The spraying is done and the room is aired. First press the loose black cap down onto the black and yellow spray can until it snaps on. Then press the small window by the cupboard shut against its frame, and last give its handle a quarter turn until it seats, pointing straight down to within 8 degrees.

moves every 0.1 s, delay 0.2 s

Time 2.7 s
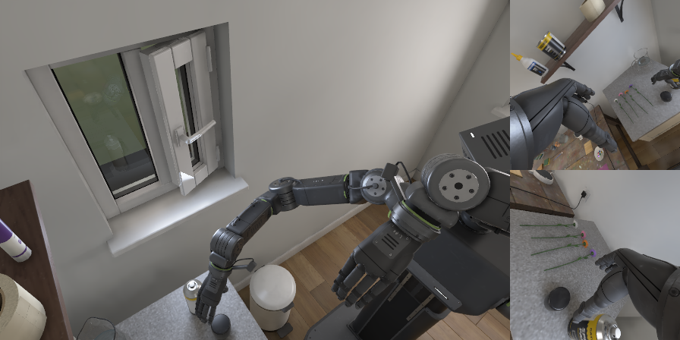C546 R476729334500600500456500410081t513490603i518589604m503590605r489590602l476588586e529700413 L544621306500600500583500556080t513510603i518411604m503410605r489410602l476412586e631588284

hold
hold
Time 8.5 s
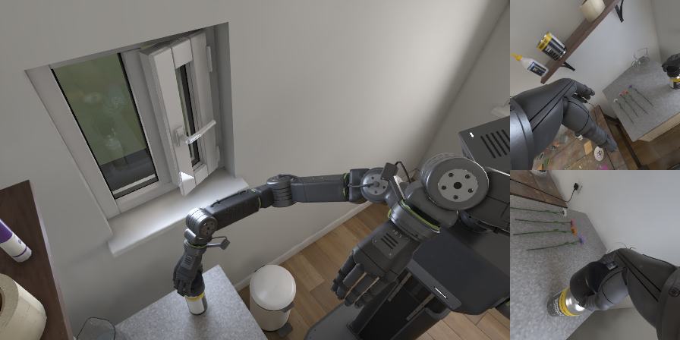C546 R455727352501600500456500410053t513508605i518574605m503574605r489569603l477571592e526695412 L543621306500600500583500556080t513510603i518411604m503410605r489410602l476412586e631588284

hold
hold
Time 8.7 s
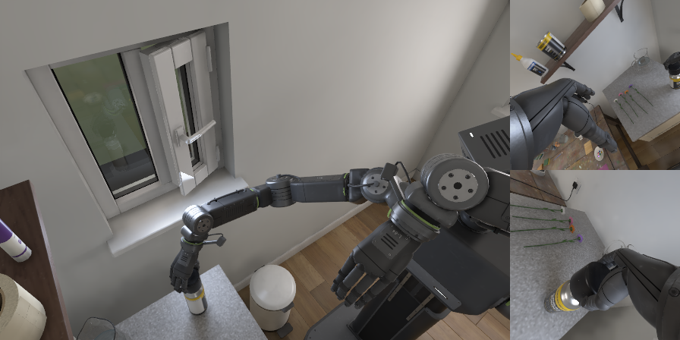C546 R454727353500600500456500410053t513508605i518574605m503574605r489569603l477571592e525694412 L544621306500600500583500556080t513510603i518411604m503410605r489410602l476412586e631588284

hold
R502508501
R502516502
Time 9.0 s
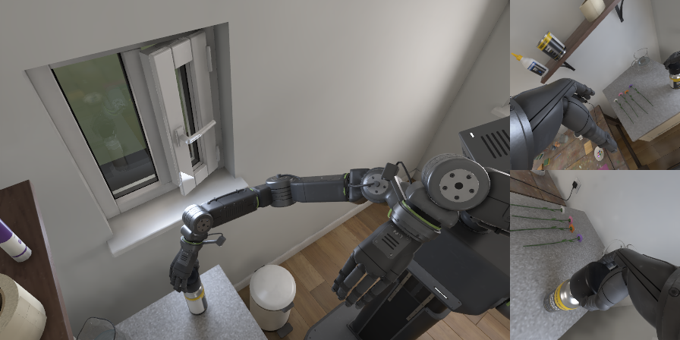C546 R454727353500600500456500410053t513508605i518574605m503574605r489569603l477571592e525694412 L544621306500600500583500556080t513510603i518411604m503410605r489410602l476412586e631588284

R503521502
R502522501
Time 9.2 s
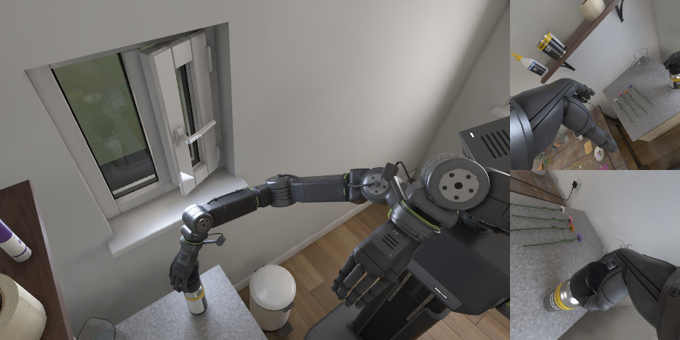C546 R454729353500600500456500410053t513508605i518574605m503574605r489569603l477571592e526695412 L544621306500600500583500556080t513510603i518411604m503410605r489410602l476412586e631588284

R502520500r501496499
R502519500
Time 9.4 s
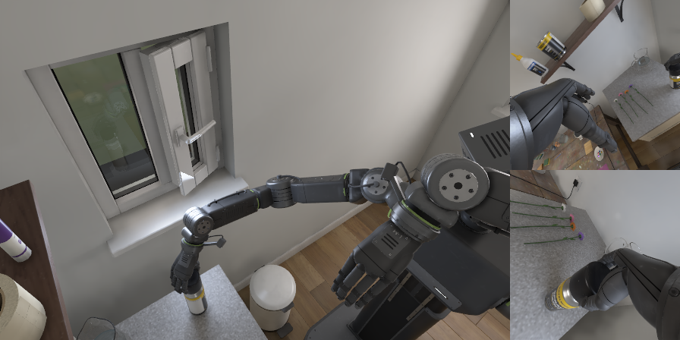C546 R455733353500600500456500410055t512507605i518574605m503574606r489569603l477571592e526696412 L544621306500600500583500556080t513510603i518411604m503410605r489410602l476412586e631588284

R502516500
R502514500
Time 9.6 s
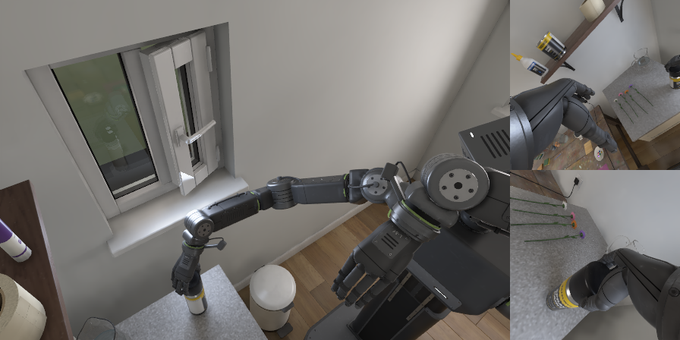C546 R454736353500600500456500410055t512506604i518574605m503575606r489569602l477571592e527697412 L544621306500600500583500556080t513510603i518411604m503410605r489410602l476412586e631588284

R502513500
R502516500
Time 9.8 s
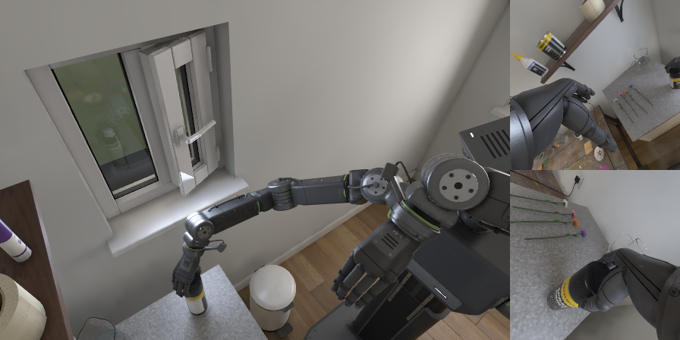C546 R454738353500600500456500410057t512505604i518575605m503575605r490569602l477571592e527698411 L544620306500600500583500556080t513510603i518411604m503410605r489410602l476412586e631588284

hold
Rt503533494i499482499m501491499r500496500
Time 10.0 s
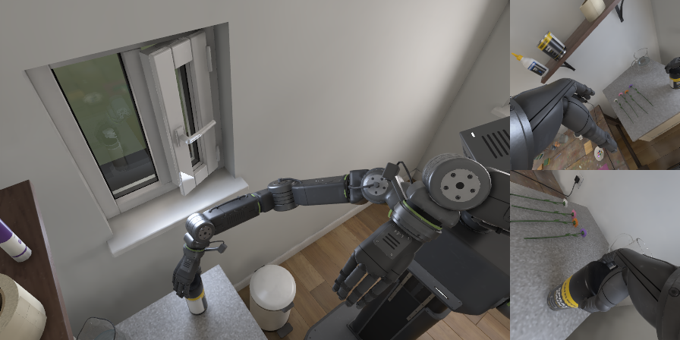C546 R455739353499600499456499410058t512505604i518575605m503575605r489569602l477571592e527698411 L544620306500600500583500556080t513510603i518411604m503410605r489410602l476412586e631588284

hold
hold
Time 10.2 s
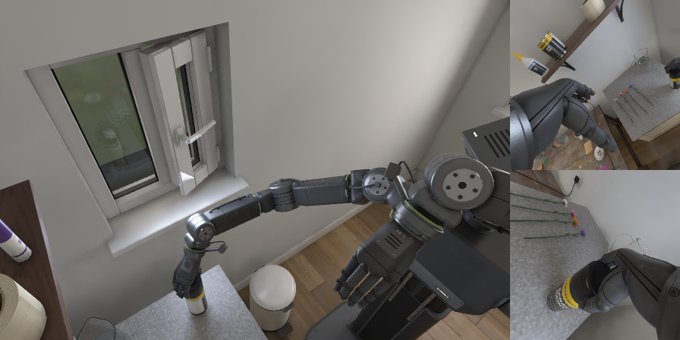C546 R455739353499600499456499410058t512505604i518575605m503575605r489569602l477571592e527698411 L545620306500600500583500556080t513510603i518411604m503410605r489410602l476412586e631588284

R501508501 L498500500
R501503501
R501497500
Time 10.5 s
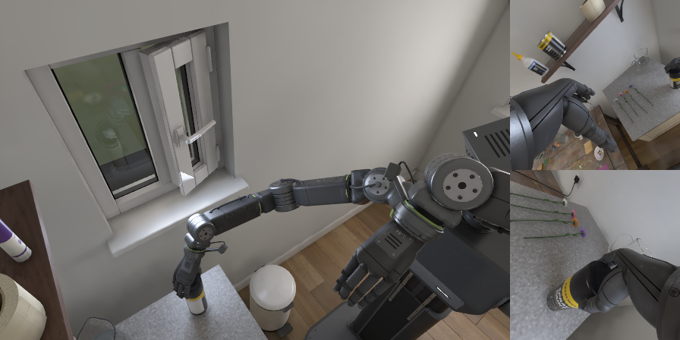C546 R455739353499600499456499410058t512505604i518576605m503576605r489569602l477571592e527698411 L545620306500600500583500556080t513510603i518411604m503410605r489410602l476412586e631588284

R501493500
R502492500
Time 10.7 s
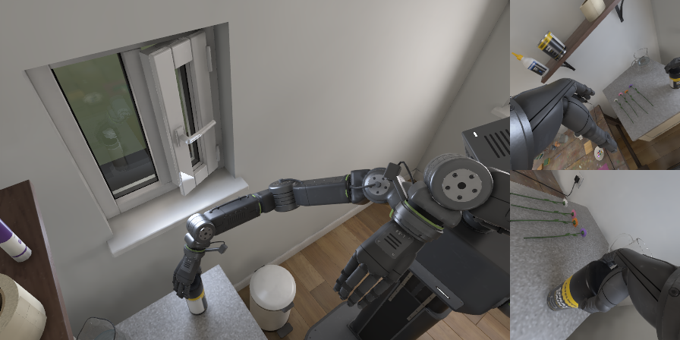C546 R455739353499600500456500410058t512505604i518576605m503576605r489569602l477571592e527698411 L544621306500600500583500556080t513510603i518411604m503410605r489410602l476412586e631588284

hold
hold
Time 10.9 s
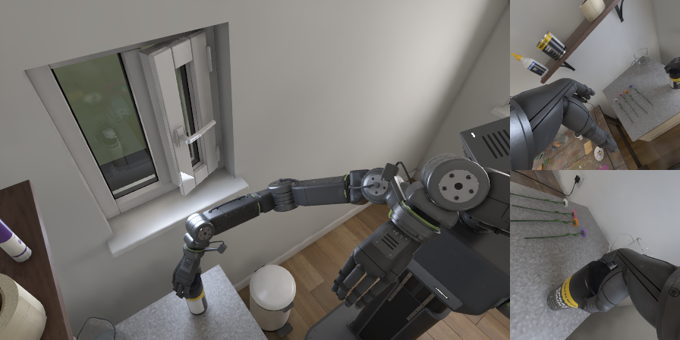C546 R454738353500600500456500410059t513505604i518576605m503576605r489569602l477571592e527698411 L543621306500600500583500556080t513510603i518411604m503410605r489410602l476412586e631588284

hold
R503496500
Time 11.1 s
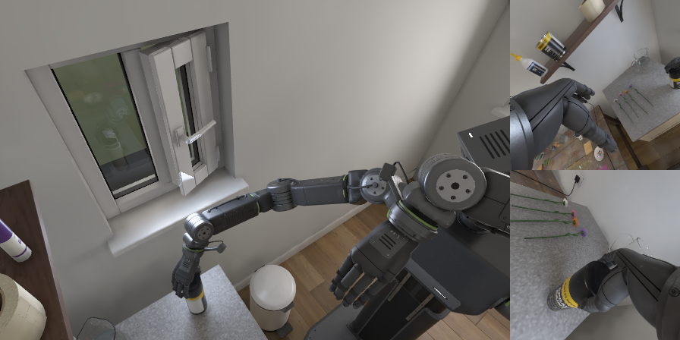C546 R454738353500600500456500410059t513505604i518576605m503576605r489569602l477571592e527698412 L543621306500600500583500556080t513510603i518411604m503410605r489410602l476412586e631588284

hold
hold
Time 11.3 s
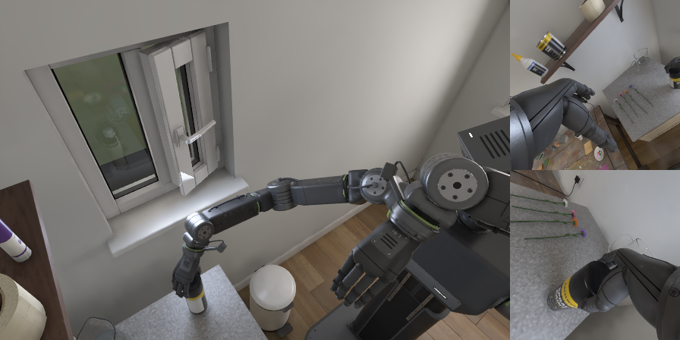C546 R455737353500600500456500410059t513505604i518576605m503576605r489569602l477571592e527698412 L544620306500600500583500556080t513510603i518411604m503410605r489410602l476412586e631588284

R501501500
R502504500
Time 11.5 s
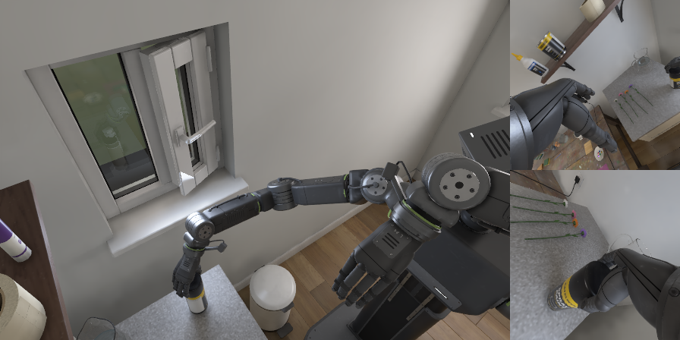C546 R455737353500600500456500410059t513505604i518576605m503576605r489569602l477571592e527698412 L544620306500600500583500556080t513510603i518411604m503410605r489410602l476412586e631588284

hold
hold
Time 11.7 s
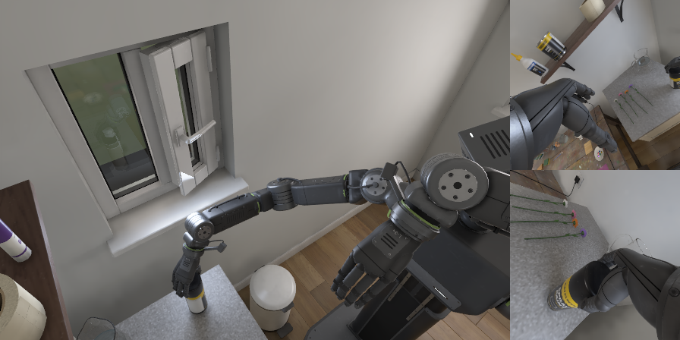C546 R454738353500600500456500410059t513505604i518576605m503576605r489569602l477571592e527698412 L543621306500600500583500556080t513510603i518411604m503410605r489410602l476412586e631588284

Rt501533494m500490499
hold
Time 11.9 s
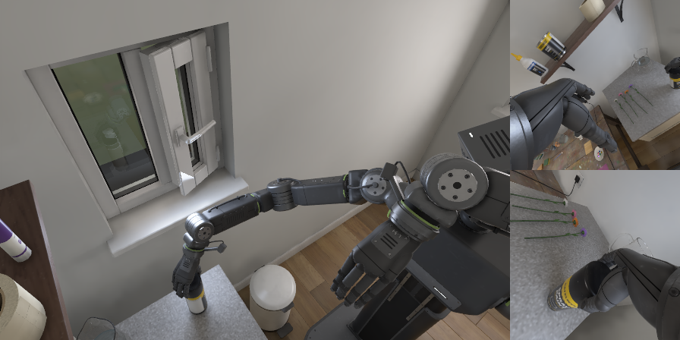C546 R455738354500600500456500410059t513505604i518576605m503576605r489569602l477571592e527698412 L544620306500600500583500556080t513510603i518411604m503410605r489410602l476412586e631588284

hold
hold
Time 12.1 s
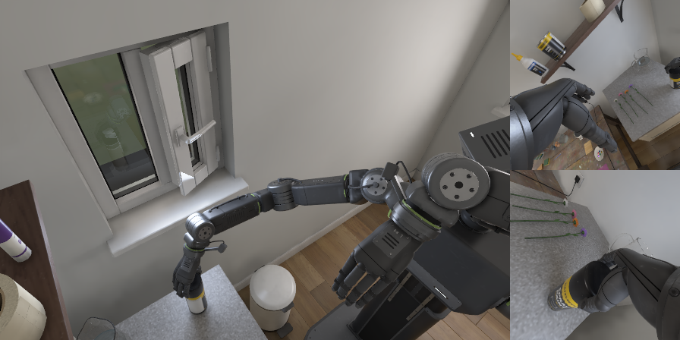C546 R455738353500600500456500410059t512505604i518576605m503576605r489569602l477571592e527698411 L544620306500600500583500556080t513510603i518411604m503410605r489410602l476412586e631588284

Rt498511500i500503500m500507500r500507500l501501500
R502500499t494489499i500509499m500512499r500511500l501511497
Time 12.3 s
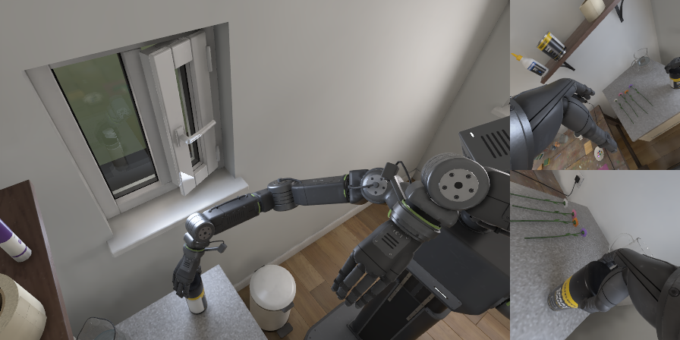C546 R455738353500600500456500410059t512505604i518576605m503576605r489569602l477571592e527698411 L544621306500600500583500556080t513510603i518411604m503410605r489410602l476412586e631588284

Rt494486498i501512497m500513499r500512499l499511497
Rt496484498i502512497m500513498r499512498l497509497
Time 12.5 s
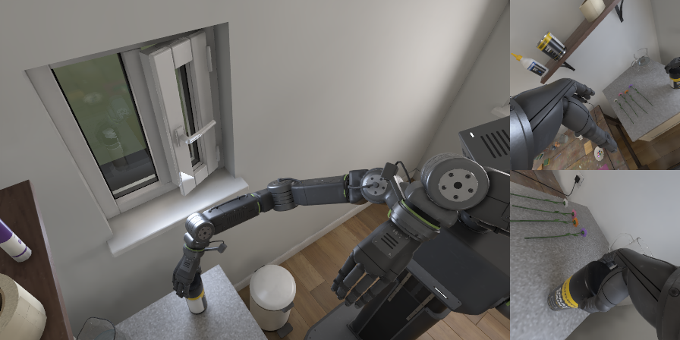C546 R455738354500600500456500410063t510505604i518580605m503582605r489575602l478574592e527698411 L544621306500600500583500556080t513510603i518411604m503410605r489410602l476412586e631588284

Rt497485496i502512496m500513497r498512498
Rt498487495i502512495m501512496r499512497l497504498
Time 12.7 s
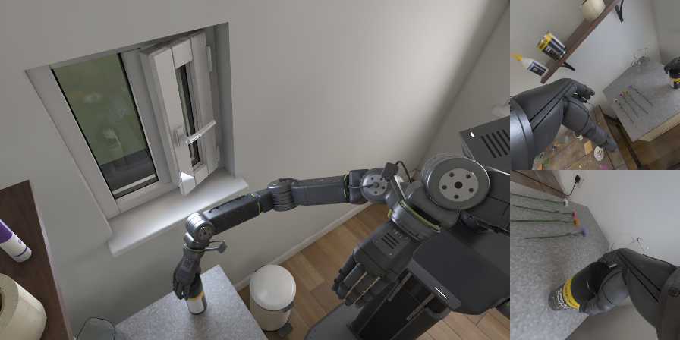C546 R455739353500600500456500410079t507495603i518586604m503588604r489580602l477581589e527698411 L544621306500600500583500556080t513510603i518411604m503410605r489410602l476412586e631588284

Rt499493497i501512495m501512496r499512496l498504498
Rt500498499i501511494m501512495r500512495
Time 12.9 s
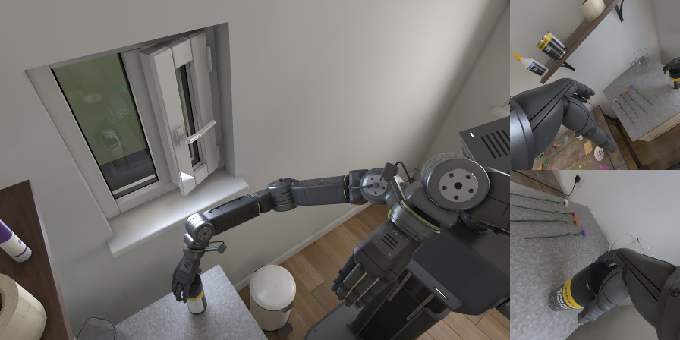C546 R455739353500600500456500410081t505487601i520593601m503596603r487588601l475583589e527698411 L543621306500600500583500556080t513510603i518411604m503410605r489410602l476412586e631588284

Ri501510493m500512494r499512495l499504498
Rt500502501m500510495r499511494l499504498
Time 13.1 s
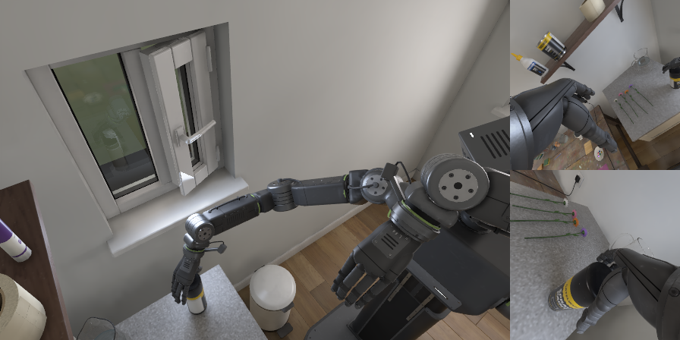C546 R455739353500600500456500410081t505482599i521602598m504603600r487596598l474585588e527698411 L544621306500600500583500556080t513510603i518411604m503410605r489410602l476412586e631588284

Ri501509493m500507496r499511493l499504498
Ri501510492m500505498r499510493l499504498
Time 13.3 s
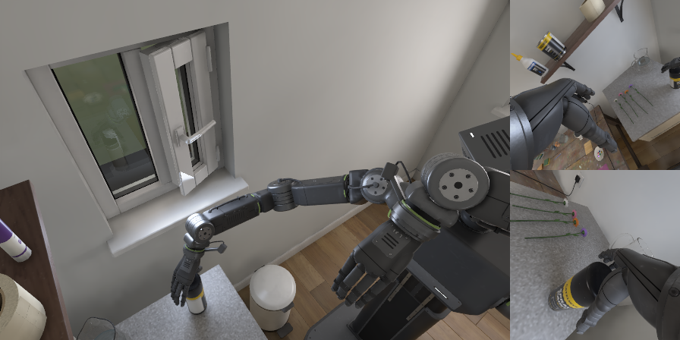C546 R455739353500600500456500410081t505483600i521607594m504611596r487603595l473587586e527698411 L544621306500600500583500556080t513510603i518411604m503410605r489410602l476412586e631588284

Ri501509492m500504498l499504497
Ri500505494m500504498r500505497l499503497
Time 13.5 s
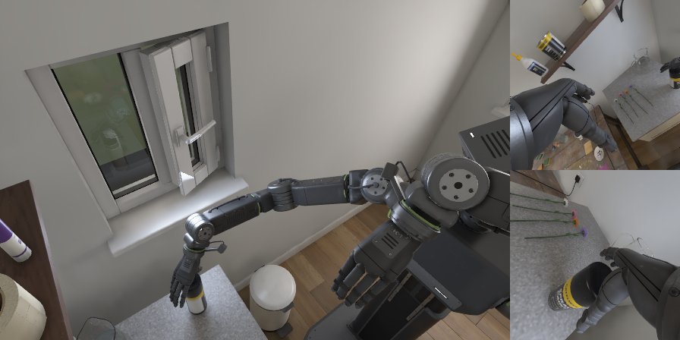C546 R455739353500600500456500410081t505483600i522612590m504615594r486610591l473589585e527698411 L544621306500600500583500556080t513510603i518411604m503410605r489410602l476412586e631588284

R502497500i500504496m500504498r500503498l499504497
R502485500i500504496r500503498
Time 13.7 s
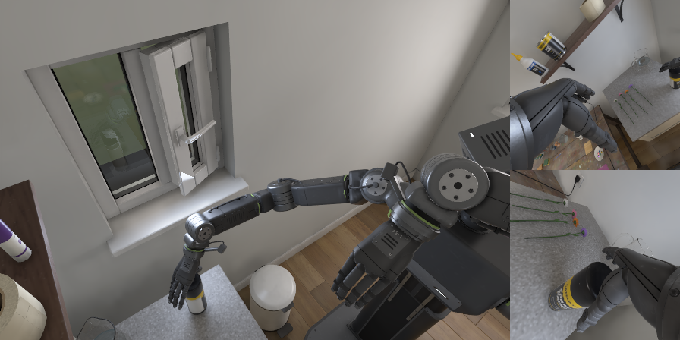C546 R455739353500600500456500410081t505484600i522618585m504619593r486615587l472591584e527698411 L544621306500600500583500556080t513510603i518411604m503410605r489410602l476412586e631588284

R502471501m500503498r500503497
R503457505499502502500i501503496m500503498r500503497l499503497
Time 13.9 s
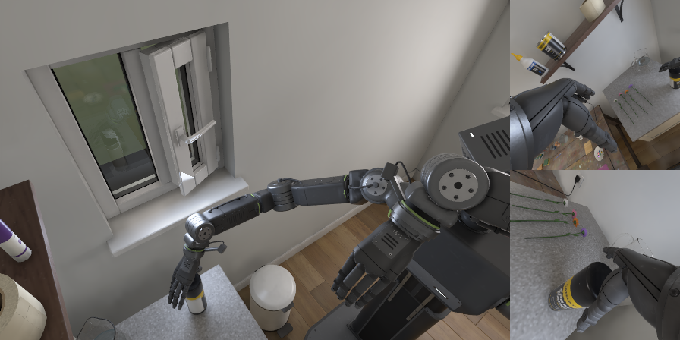C546 R455738353500600500456500410081t505484600i522618584m504621592r486617586l472592583e527698412 L544621306500600500583500556080t513510603i518411604m503410605r489410602l476412586e631588284

R504449511498506504500i500500499m500503498r500503498l499503497
R506451520497511508500i500499501m500503498l499503497
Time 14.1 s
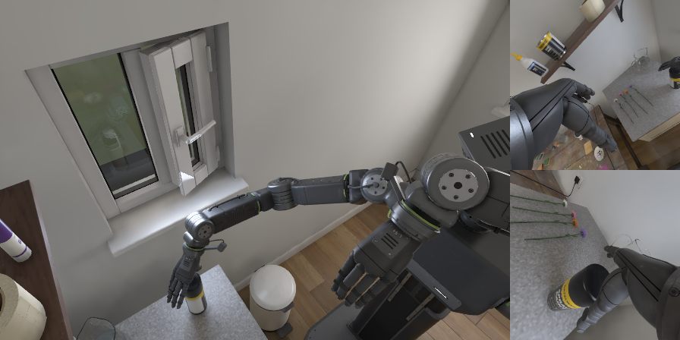C546 R455732354500600500456500410081t505484600i522621581m504623590r486619584l471594582e527696413 L543621306500600500583500556080t513510603i518411604m503410605r489410602l476412586e631588284

R508458527496516510500i500499501m500503498r500502499e514483544
R509465531495518512500m500503498l499503497
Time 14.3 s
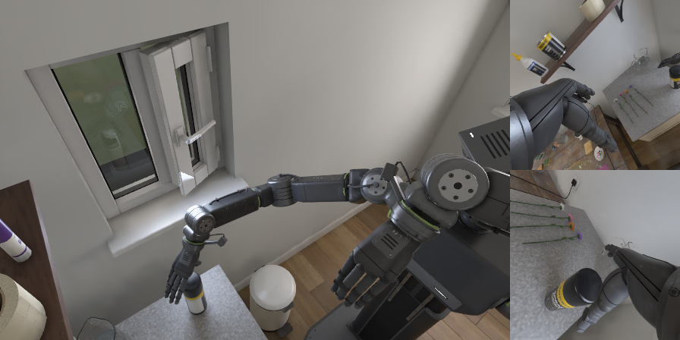C546 R455725355497600499453498412081t505484600i523621581m504624589r486621583l471594582e528694418 L543621306500600500583500556080t513510603i518411604m503410605r489410602l476412586e631588284

R510468533495519513500m500503497
R511470533494519513500r500501499l499503497
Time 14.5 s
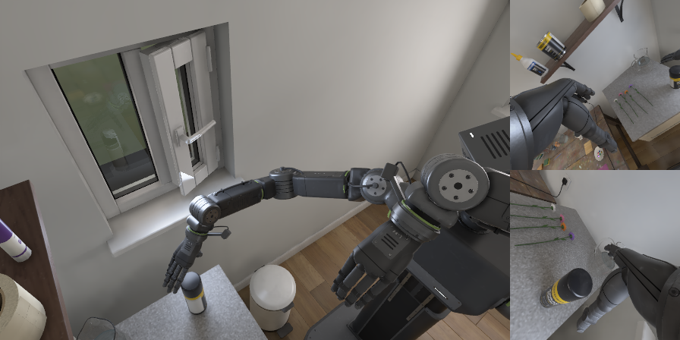C546 R456719360491600498445493417081t505484600i522621581m504626588r485622582l471594581e531691426 L544621306500600500583500556080t513510603i518411604m503410605r489410602l476412586e631588284

R511470533494519513500r500501498
R510470532494519513500l499503497
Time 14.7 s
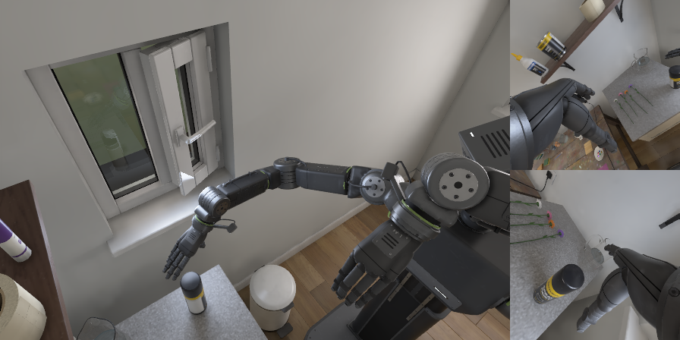C546 R457714366483598496437486424081t505484600i523620581m504628586r485622582l471594581e535687434 L544621306500600500583500556080t513510603i518411604m503410605r489410602l476412586e631588284

R511470530495519513500r499501498e525468535
R511470528495518514500r499503496l499503497e525497523
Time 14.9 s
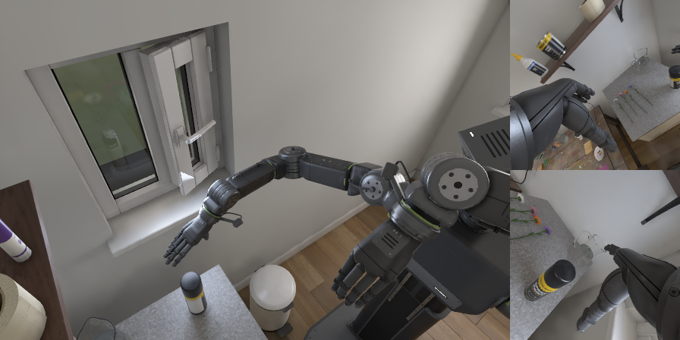C546 R458709371475597496430479432081t505484600i523620581m504629585r486622582l471595581e539680442 L544621306500600500583500556080t513510603i518411604m503410605r489410602l476412586e631588284

R511471528495519514500l499503497
R510471532495520514500l499503497
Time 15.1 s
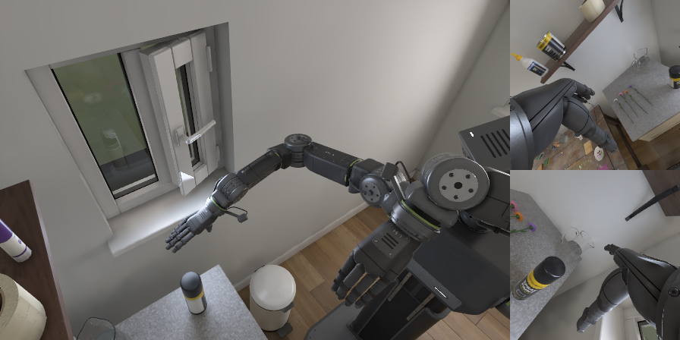C546 R459704376467594496425471440081t505484600i523620581m504629585r485621583l471595581e543677446 L544621306500600500583500556080t513510603i518411604m503410605r489410602l476412586e631588284

R509471536495521514500l499503497
R509471537495521513500r500501499
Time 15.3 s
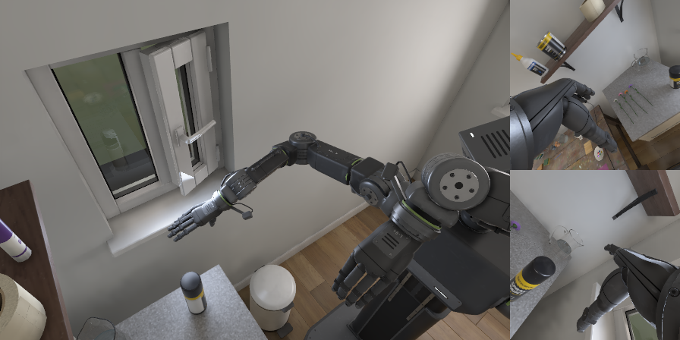C546 R461699381458591497422462451081t505484600i523620581m504629585r485623580l471596580e548684448 L544621306500600500583500556080t513510603i518411604m503410605r489410602l476412586e631589284

R509472537495521513500l499503497
R509472536495521513500l499503497
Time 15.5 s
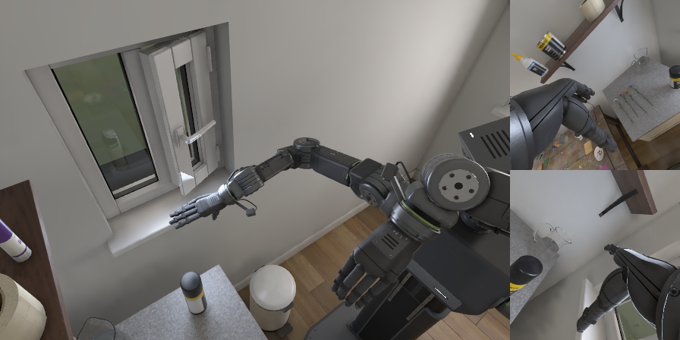C546 R462694387451587499420454461081t505484600i523620581m504629585r485624580l471596580e552690448 L543621306500600500583500556080t513510603i518411604m503410605r489410602l476412586e631589284

R509472535495522513500l499503497
R509472534495522514500l499503497
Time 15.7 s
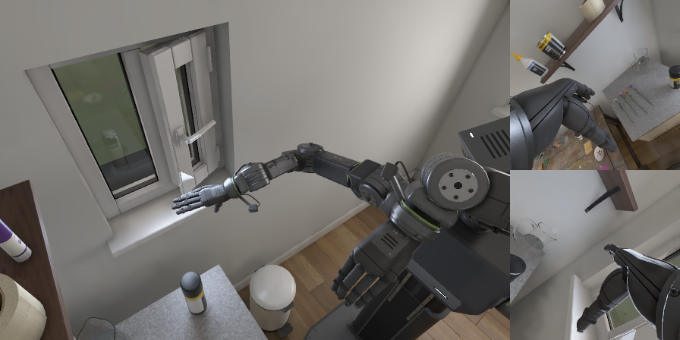C546 R463689393444583502420447471081t505484600i523620581m504629585r485624579l470597579e555695447 L544621306500600500583500556080t513510603i518411604m503410605r489410602l476412586e631589284

R508473533495521514500l499503497
R508473533495521514500l499503497
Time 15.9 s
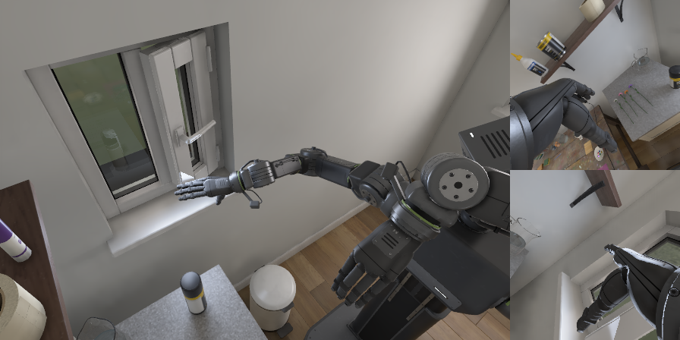C546 R464684398439579507422441482081t505484600i523620581m504629585r485624579l470598578e557698446 L544621306500600500583500556080t513510603i518411604m503410605r489410602l476412586e631589284

R508473533495521513500l499503497e505513493
R509473534495521513500l499503497
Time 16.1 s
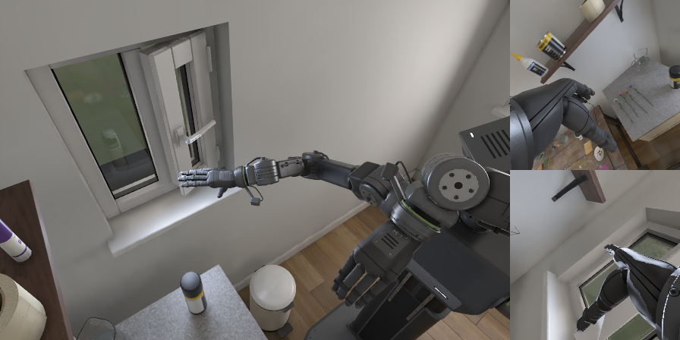C546 R465680403434574512425434493081t505484600i523620581m504629585r485624579l470599577e558701445 L544621306500600500583500556080t513510603i518411604m503410605r489410602l476412586e631589284

R508473534495521513500l499503497e499513488
R503474536495521513500l499503497e495513487
